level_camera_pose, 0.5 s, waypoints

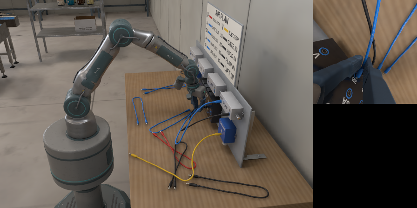R 211 792 1307, 21 98 6, -72 11 68, 8. Base. Camera 1663, -1 50 87, 100 1 0
R553698577521598506428511568008 B500500500

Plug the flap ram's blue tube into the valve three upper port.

R549694578525597498440517578000
